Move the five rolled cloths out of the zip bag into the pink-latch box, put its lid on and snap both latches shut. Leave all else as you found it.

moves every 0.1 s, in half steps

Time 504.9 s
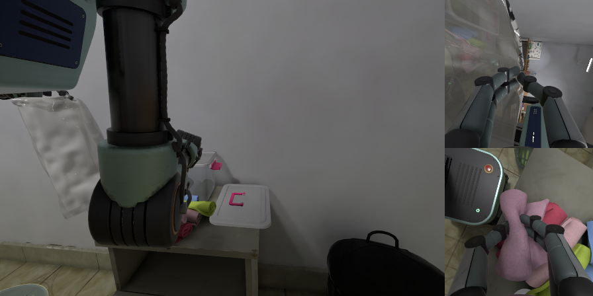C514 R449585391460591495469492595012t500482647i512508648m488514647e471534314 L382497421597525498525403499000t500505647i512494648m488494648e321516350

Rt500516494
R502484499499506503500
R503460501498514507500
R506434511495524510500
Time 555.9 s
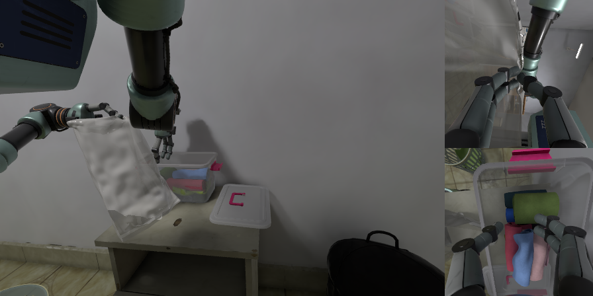C514 R436558457480598504521501598050t500466645i512533647m488533647e460506376 L423516412598505483505400499000t500505647i512494648m488494648e365530344

R489528483 L515606494
R492510479 L492610501501498502500
R498494490 L467610508501496508500
R510478503t500498501 L453604511503496514500
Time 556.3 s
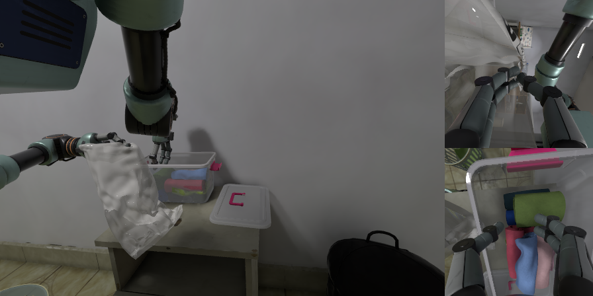C514 R435561454480598504521500598049t500467645i512533647m488533647e459508373 L423538412599504484504400500000t500505647i512494648m488494648e364531342

R528448500 L444600515503494518500
R546426487501500504500t500499500 L445598514503494520500
R571428473501500508500 L445598514504494522500
R592450465502500512500 L448594515503492525500
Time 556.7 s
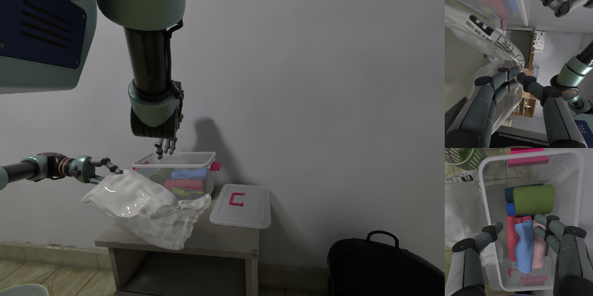C514 R443549453477597505522500598051t500465646i512533647m488533647e463511372 L411559415598517487516401498000t500505647i512494648m488494648e356529345

R608466464502500516500 L447596518504492526500
R608476464503500518500 L453596518504492526500
R593482469502500516500 L465586515504494526500
R570488476503500514500 L478574510502494527500
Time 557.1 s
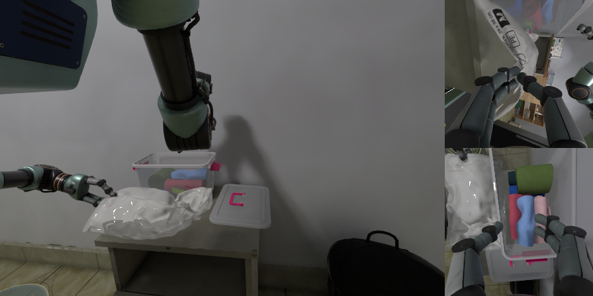C514 R462544447468594507522500598051t500465645i512533647m488533647e482517367 L403577418595532492531405497000t500505647i512494647m488494648e352527350

R539492485 L488562509501494525500
L493554505501494521500
L499530503502496512500
hold
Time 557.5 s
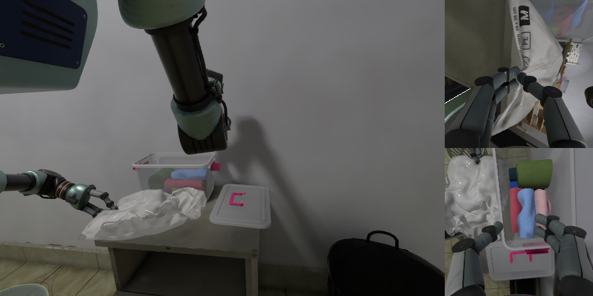C514 R468543444463593508522500598051t500465645i512533647m488533647e488518365 L400590420589546496546411498000t500505647i512494647m488494648e353527352

L500500500
hold
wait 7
Rt500499501i500502501m500502501
Rt500490503i500511502m500511502
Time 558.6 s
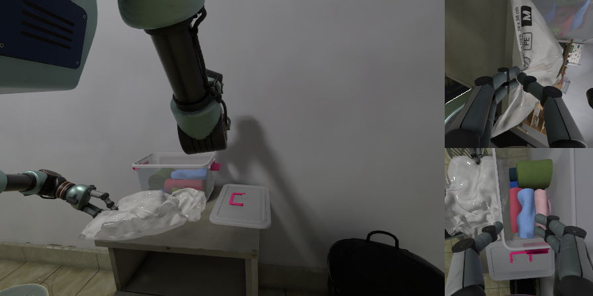C514 R468543444464593508522500598052t500465646i512534647m488533647e488518365 L400590420588547497547412498000t500505647i512494647m488494648e353527351

Rt500478504i500522503m500525503
Rt500468500i500534500m500530500
Rt500471497m500526498
Ri500519497m500519497
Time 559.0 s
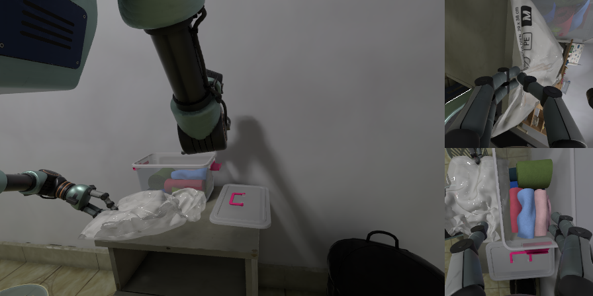C514 R468543444464593508522500598114t500434648i512565649m488564649e488518365 L400590420588547497547412498000t500505647i512494647m488494648e353527351

Rt500490498
Rt500496499
hold
R507498495502496499500t500508500i500493500m500492500 L496498500
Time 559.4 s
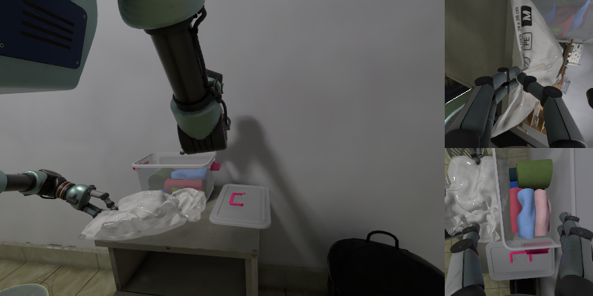C514 R468543444464593508522500598126t500425646i512574647m488575647e488518365 L400590420588547497547412498000t500505647i512494647m488494648e353527351

R517498494506486498500t500512500i500488500m500487500 L485498501
R526500490511480496500t500511499 L482496503t500483491i500513494m500514494
R532500488513476495500t500509499i500491499m500491499 L487496500t500497496i500500497m500501497
R535500485513474495500t500507499i500490499m500490499 L495496498t500516499i500485499m500485499
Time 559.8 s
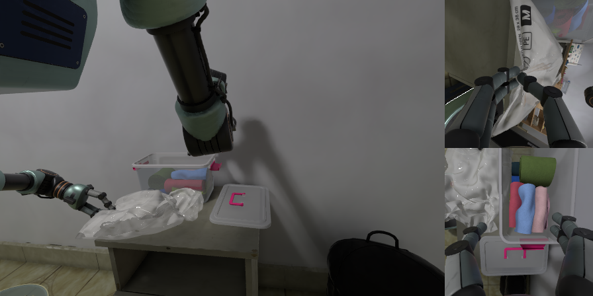C514 R473544443465593510510493599105t500438646i512561647m488560647e492519363 L397590421588547497547412498000t500506646i512494647m488494648e352526352

R537498484515472494500t500506500i500490500m500489500 L497494497t500523499i500479500m500478499
R535500485515472494500t500506500i500489500m500488500 L499494498t500523500i500480501m500479500
R536500487514470492500t500507500i500488498m500488497 L499494498t500512500m500488500
R537500486514470492500t500507500i500489494m500488492 L500494500t500504500i500496500m500496500
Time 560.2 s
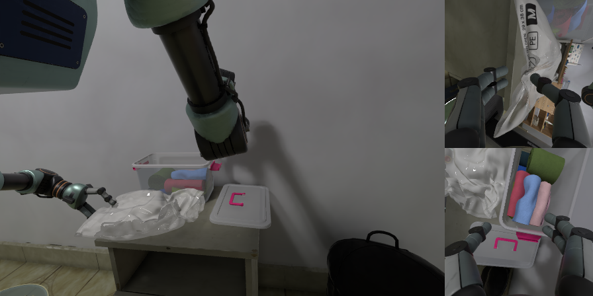C514 R481544440467593512489483598083t500446645i512547646m488546646e498520360 L397589421588547497547412498038t500529645i512473647m488473647e351526352

R536500487513472495500t500508500i500488488m500487486
R535500485513472495500t500508497i500488486m500488487 L489494500
R536500487515472494500t500509494i500489490m500489492 L470492501
R535500485515472494500t500509491i500489495m500490497 L452492503
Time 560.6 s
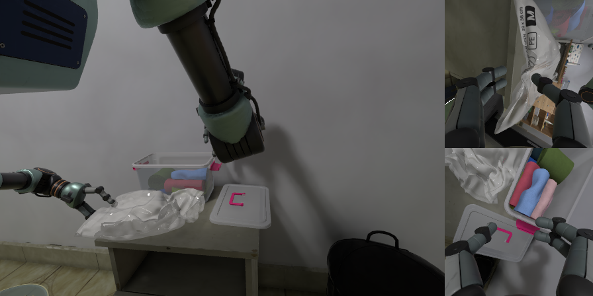C514 R487544438467593514471476593059t500455644i512532633m488531632e506520355 L395589421588547497547412498040t500529646i512472647m488472647e350526352

R535500485514472492500t500512487i500490499m500494499 L445492506
R535504485512472493500t500511490i500495500m500495500 L443492509503500501500
R535508485511470494500t500508494i500495500m500496500 L445488512507502502500
R533512485510470492500t500506498 L450480521517502504500
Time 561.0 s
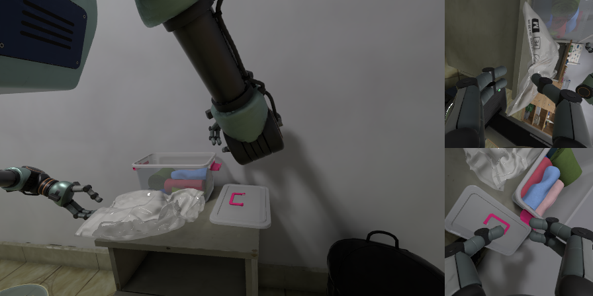C514 R495545435468593517450469581035t500470630i512522631m488522631e513519351 L383587423588547497547412496040t500529646i512472647m488472647e344524354

R529520485507470489500t500505500m500498500 L462472529532502505500
R526524484502470489500t500505500 L473466536543504505500
R526530484500470489500m500499499 L477464541548504508500
R524532485500470489500t500505499i500498499m500498499 L482462543548504508500
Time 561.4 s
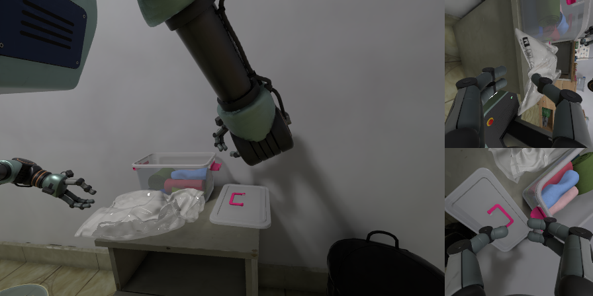C514 R501550432472595513432471567027t500476630i512520631m488520631e516518349 L376581431586551508551418472040t500529646i512472647m488472647e340523352

R522534485500470487500t500500499i500500499m500499500 L485464544548504508500
R522532483500470487500t500502499i500498499m500498500 L489466545547504510500t500495500i500506500m500505500
R522532483500472487500t500501501i500501501m500501501 L502472546545506513500
R523532483500470487500i500501501m500501500 L516476549545506517500t500495500i500506500m500505500
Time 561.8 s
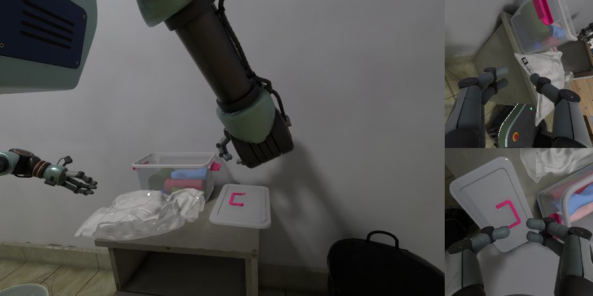C514 R506558429478597507417477551023t500478629i512519630m488519630e515519347 L374575441583552522555436446033t500526646i512476647m488475647e339524352

R522532485500470487500 L530482551544506520500t500495500i500506500m500505500
R522536485500470487500 L534484551545508522500t500495500i500506500m500505500
R518538487500470487500 L537484552545508522500t500495500i500506500m500505500
R512542493500474487500 L534484551543508522500t500495500i500506500m500505500
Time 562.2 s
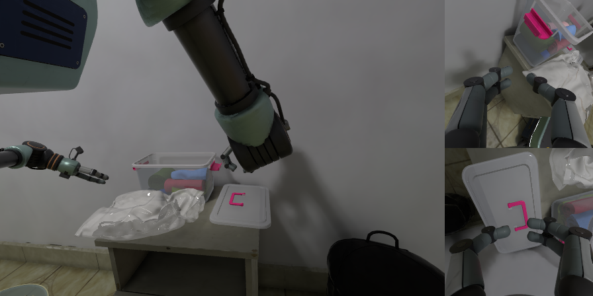C514 R510565426485599503406485531024t500479630i512520631m488520630e514521346 L381572452576555534558465427021t500520646i512483647m488481647e344524354

R501548504500478489500 L534484551543506522500t500495500i500506500m500505500
R490556514501482491500 L533486547542506521500t500495500i500506500m500505500
R478560526500488496500 L526490540534506515500t500495500i500506500m500505500
R470560528501494497500 L519492527523504510500t500495500i500506500m500505500
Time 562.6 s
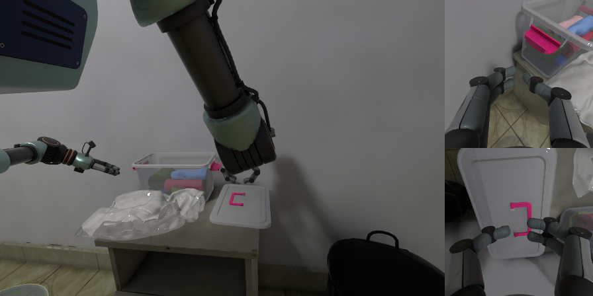C514 R510575428491600501402490520024t500479630i512520631m488520630e507523349 L387569461571554545558492419010t500515646i512489647m488486647e351524357

R470548528 L509494512511502507500t500495500i500506500m500505500
R477534519 Lt500495500i500505499m500505500
Lt500495500m500505500
Lt500499500m500501500
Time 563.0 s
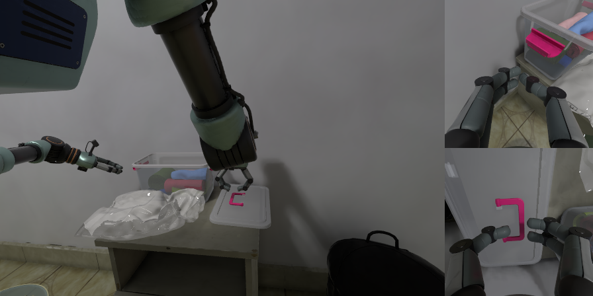C514 R505585433491600501402491518024t500479630i512520631m488520630e501523353 L388569464570554548556500417000t500508646i512495647m488492647e352524357

Lt500496498i500504499m500504499
R500498500 Lt500490496i500508497m500507497
Lt500485493i500511495m500511495
Lt500488494
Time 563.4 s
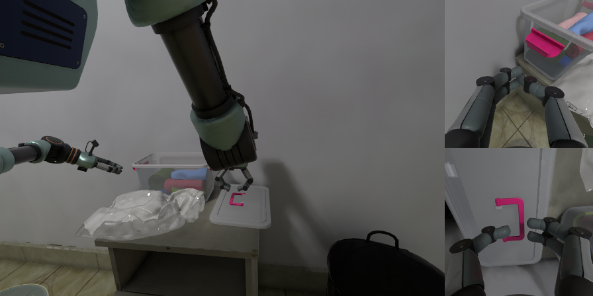C514 R505585433491600502402491518024t500479630i512520631m488520630e501523353 L388569464570554548557500418000t500504644i512498646m488496645e352524357

Lt500496498i500504498m500503499
Lt500501500i500501499m500499500
hold
R499496498 Li500501500
hold
Lm500501500
Li500502499
R499500498 Lt500498500
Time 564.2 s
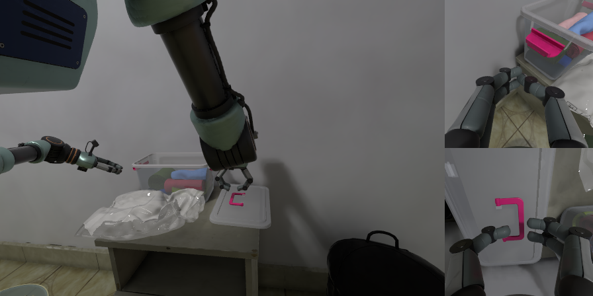C514 R505584433491600502402491518024t500479630i512520631m488520630e501523353 L388569464570554548557500418000t500505645i512497646m488495646e352524357

R496512500
R489524500
R490528502500502500500
R494524500 Lt500499499
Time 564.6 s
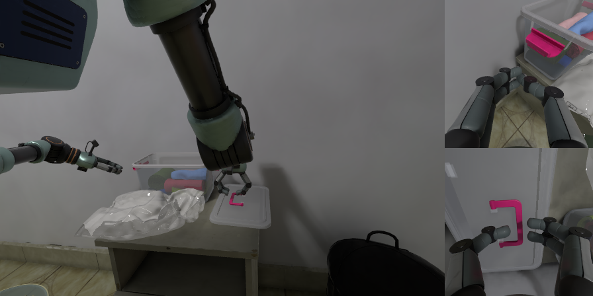C514 R503589434491600501402491519024t500479630i512520631m488520630e499523354 L388569464570554548557500418000t500505645i512497646m488495646e352524357

R496522500
R496518500
R497516499 Lt500498499
R499516498
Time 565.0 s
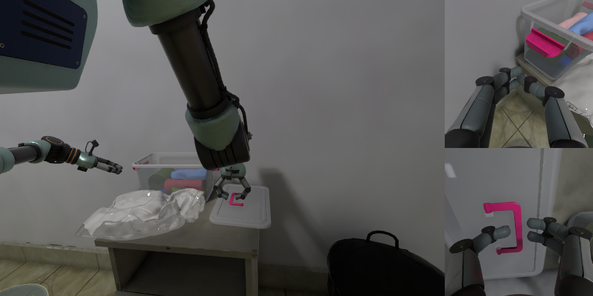C514 R503594434491600501402491519024t500479630i512520631m488520630e498523355 L388569464570554548557500418000t500505645i512497646m488495646e352524357

R499512498
hold
hold
hold
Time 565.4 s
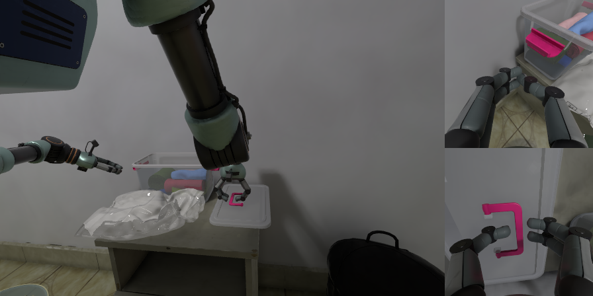C514 R502595434491600502402491519024t500479630i512520631m488520630e498523355 L388569464570554548557500418000t500505645i512497646m488495646e352524357

hold
hold
R500500500
Rt500503500i500496500m500497500
R499500498t500505500i500495500m500495500
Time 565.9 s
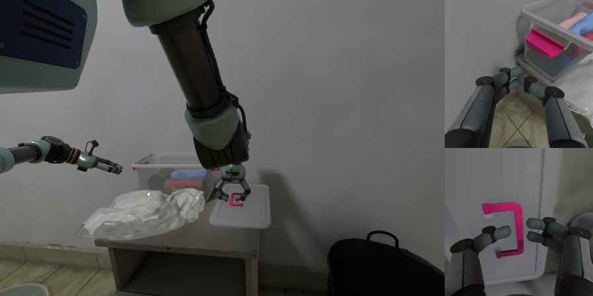C514 R503595434491600502402491519021t500481629i512518631m488519630e497523355 L388569464570554548557500418000t500505645i512497646m488495646e352524357

Ri500495500
Rt500503500i500495500m500495500
Rt500502500i500495500m500495500
Rt500503500i500495500m500495500
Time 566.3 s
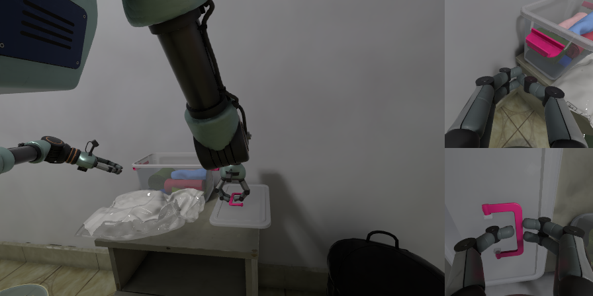C514 R502595434491600502402491519012t500485629i512513631m488514630e497523355 L388569464570554548557500418000t500505645i512497646m488495646e352524357

Rt500503500i500500499m500495500
Rt500503500m500495500
R502500499t500500499i500498499m500499499
Rt500505497i500493498m500495497
Rt500509494i500490496m500492495
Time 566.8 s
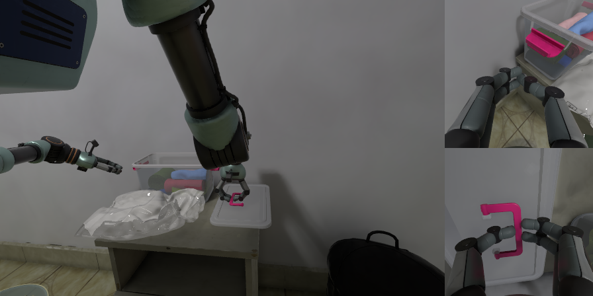C514 R502595434491600502402491519007t500487629i512511630m488510630e497523355 L388569464570554548557500418000t500505645i512497646m488495646e352524357

Rt500510493i500490495m500491494
Rt500512493i500490495m500490495
R499500498
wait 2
R508480486502500499500 L502500499
R516460475504500499500 L502502499
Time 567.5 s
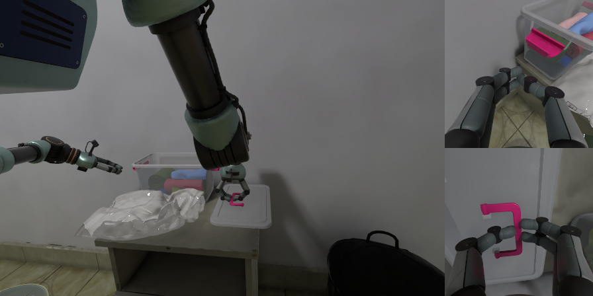C514 R503594433491600502402491519005t500487629i512509630m488509630e498523354 L388569464570554548557500418000t500505645i512497646m488495646e352524357

R521442471506500498500 L504502499
R518432470506500500500 L503500497
R516412479510498498500t500513490i500492496m500493496 L503502497
R512398487514500497500 L503504497
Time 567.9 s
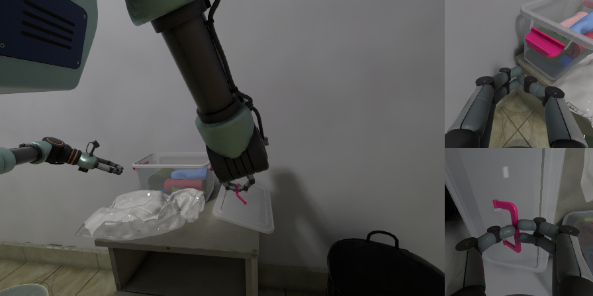C514 R507583428492600507402491519003t500486632i512506628m488506628e505525344 L389570464570554548557500418000t500505645i512497646m488495646e352524357

R505390492516502498500t500515488i500496500m500497500 L504504499
R500384494517506500500t500515487i500498502m500499502 L504502499
R489386493517514500500t500514489i500495500m500495500 L504500499
R482390496520520501500t500512491i500496501m500496501 L503502497
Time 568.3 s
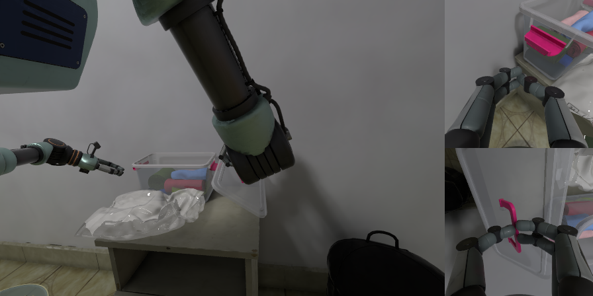C514 R507558427495598520403490522001t500486632i512504626m488504626e514523339 L390571463570554548557500418000t500505645i512497646m488495646e353524357

R469408503516526503500 L503502497
R461432510510532505500t500509493i500499502m500499502 L503502497
R449460519505536507500t500507495i500501503m500501503 L504504499
R445482523501538508500 L502504499
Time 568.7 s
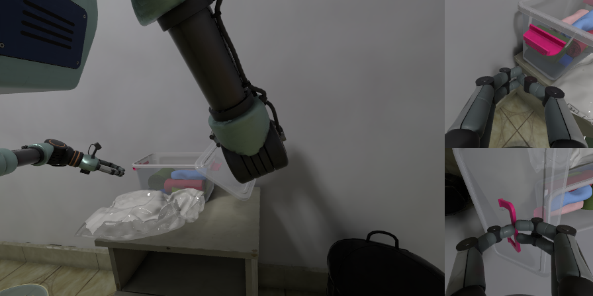C514 R500543429498596529410485541001t500485633i512503627m488503627e509524342 L390572463570554548557500417000t500505645i512497646m488495646e353524357

R443496524497538510500 L504502499501498497500
R445498523497538510500t500509493i500498500m500499500 L503502497
R445496525497538510500m500498499 L503502497500500500500
R447498524497538510500i500497499m500497499 L503502497
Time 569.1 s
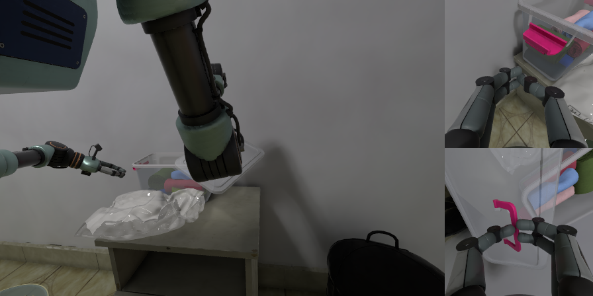C514 R490543434498596528423481561002t500485633i512504628m488505629e492527350 L391573463570553549557500418000t500505645i512497646m488495646e354524357

R445498525499538509500t500510493
R443498526499538509500i500497499m500497499 L503502497
R446498527497538510500t500511492i500497499 L502500499
R449498530497538508500 L504502499
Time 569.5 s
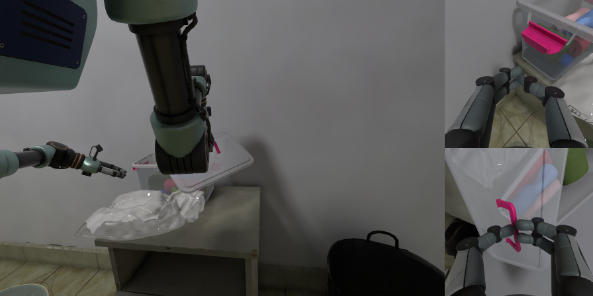C514 R477543440499597526447478582001t500485633i512503627m488504628e477525355 L392574463570553548557500418000t500505645i512497646m488495646e354524357

R451502535496538506500 L504502499
R451504540494538507500t500512491i500496499m500496499 L503502497
R454506543494538507500 L503500497
R456506547494538507500t500513490i500495499m500496499 L504500499
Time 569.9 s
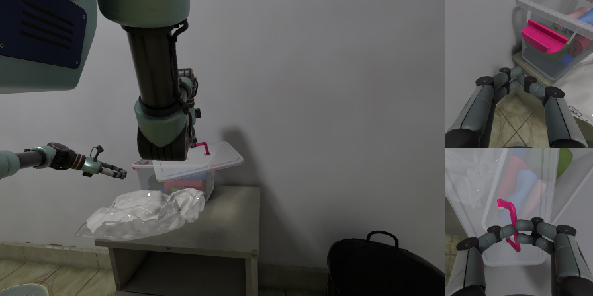C514 R469544447501597522469479593001t500486633i512503627m488503627e467519363 L392574463570553548557500418000t500505645i512497646m488495646e355524357

R457508544493536505500 L504502499
R454506547493538505500t500514489m500496498 L504502499
R455508545494538507500 L503502497
R456508547494536507500t500515489i500494499m500495498 L504502499
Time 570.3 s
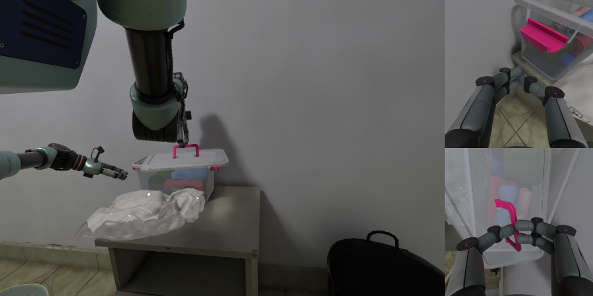C514 R458546458503599515499485599000t500486633i512503627m488502627e463510372 L393575463570553548557500418000t500505645i512497646m488495646e355524357

R459514545493532505500t500516488i500494498 L504502499
R466520545493526505500 L504500499
R476528539495516504500i500490496 L503500497
R486530531496506501500 L503502497
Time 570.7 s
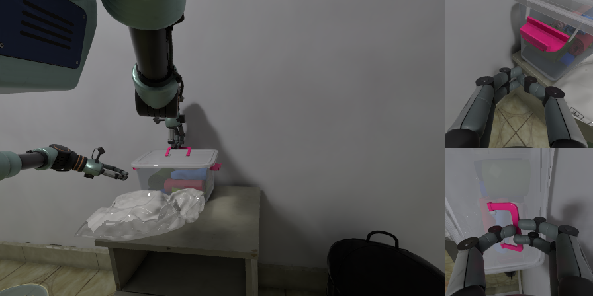C514 R451550467502600509518490598000t500487633i512507630m488499625e462498383 L393576463570553548557500418000t500505645i512497646m488495646e356524357

R493520515498500501500t500514489i500486492m500499500 L503500497
hold
Rt500513491i500484489
hold
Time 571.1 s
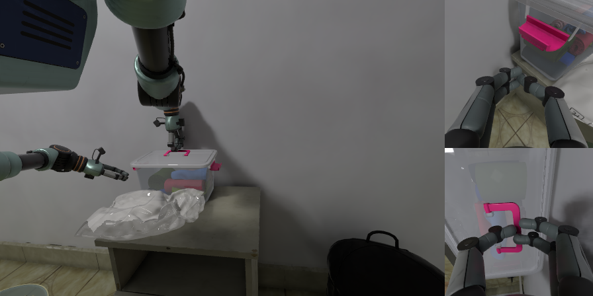C514 R450553469502600508518492598000t500487632i512508632m488498626e462493386 L394576463570553548557500418000t500505645i512497646m488495646e356524357

R501498497
Ri500484488
R501500497
R501504497
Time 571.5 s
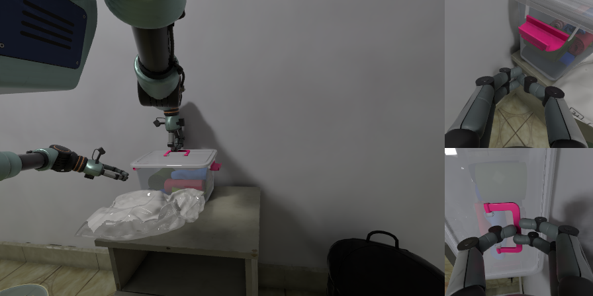C514 R450553469502600508518491598000t500487632i512508632m488498626e463493386 L394576463570553548557500418000t500505645i512497646m488495646e356524357

R501508497t500512492i500483487
R502510499500502500500
R502510499
R501498497500500500500t500511494i500482486
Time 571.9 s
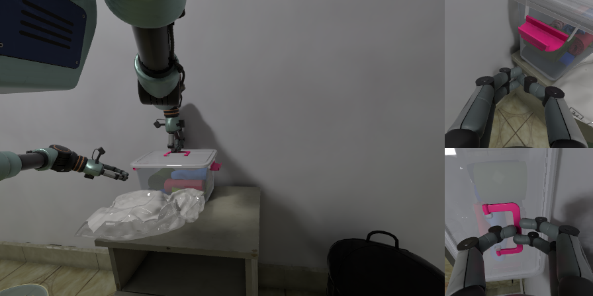C514 R450555469502600508519491598000t500488631i512509632m488498626e463492386 L394576462570553548557500418000t500505645i512497646m488495646e356524357

hold
Ri500482485
hold
hold
Rt500511495i500481484
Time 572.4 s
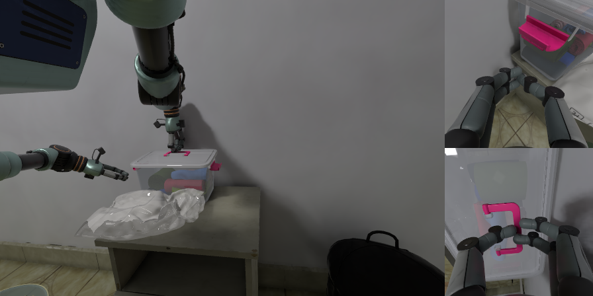C514 R450555469502600508518492598000t500488631i512509632m488498626e463492386 L394576463570553548557500418000t500505645i512497646m488495646e356524357

hold
R501498497501502502500
R502498499501506502500i500481483
R502502499
R502504499502504499500
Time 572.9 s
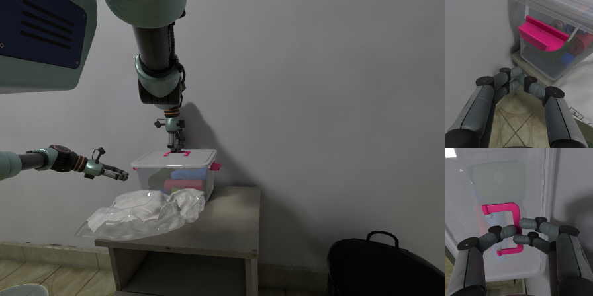C514 R450555469502600508521492597000t500487632i512509632m488498626e463492386 L394576462570553548557500418000t500505645i512497646m488495646e356524357

R502508499
R502512499
R502508499t500514490i500494500m500497499
Ri500501507m500495499
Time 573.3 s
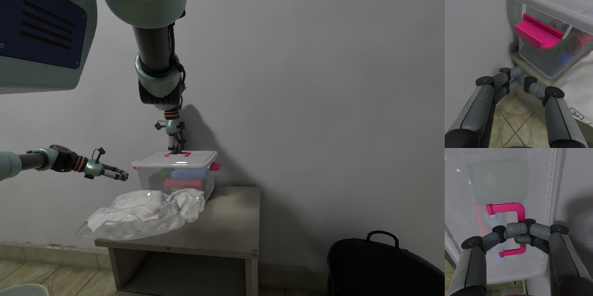C514 R450557470502600508522492597000t500493630i512493618m488500627e463492386 L394576463570553548557500418000t500505645i512497646m488495646e356524357

hold
Ri500502507
Rt500509493i500503507m500496499
Rt500507495i500504508m500498500
Rt500504497i500506509m500500501
Rt500502498i500508509m500502502
Ri500507509
Rt500504496i500505506m500500501
Rt500502497i500509508m500503501
Rt500495498i500517509m500510502
Rt500490499i500522510m500515502
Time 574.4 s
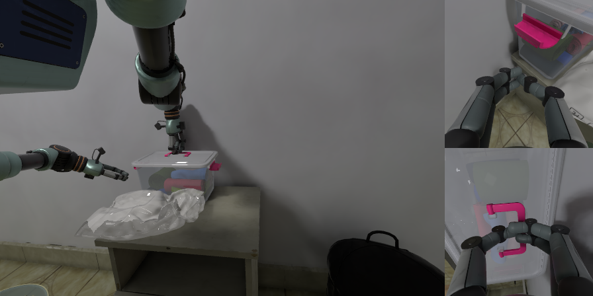C514 R450557470502600508522491597000t500492631i512494621m488502628e463492386 L394576463570553548557500418000t500505645i512497646m488495646e356524357

Rt500489500i500519509m500516502
R500498496t500493499i500515505m500514502
Ri500508502m500511502
Ri500507501m500507501
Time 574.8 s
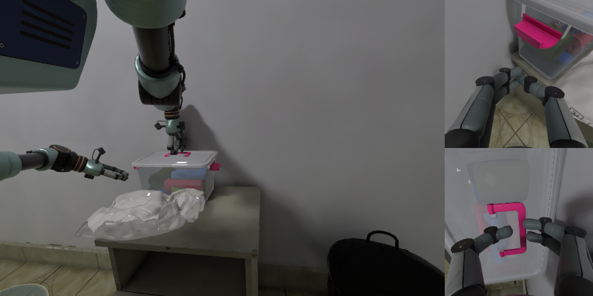C514 R450557470502600508522491597018t500482629i512515630m488520631e463492386 L394576463570553548557500418000t500505645i512497646m488495646e356524357

Ri500506501m500502500
Rm500497500
Ri500504502m500496500
Ri500499501
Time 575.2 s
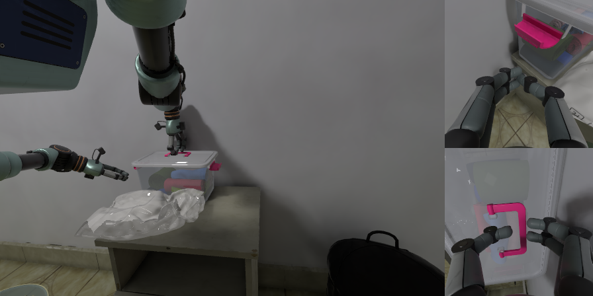C514 R450557470502600508522491597020t500482629i512520631m488518631e463492386 L394576463570553548557500418000t500505645i512497646m488495646e356524357

Ri500498500
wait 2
Ri500499500
hold
R502496495
hold
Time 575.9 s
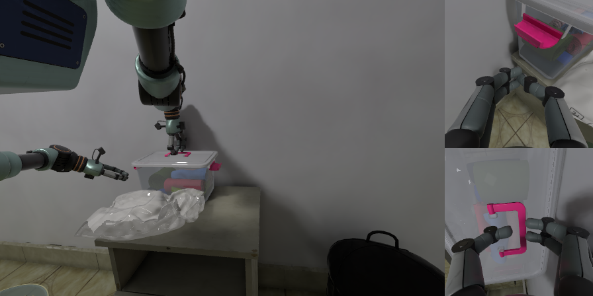C514 R450557469502600508522491597018t500482629i512517631m488517631e463493386 L394576463570553548557500418000t500505645i512497646m488495646e356524357

hold
hold
R501474497
R503452497500496500500t500504501i500495500m500496500
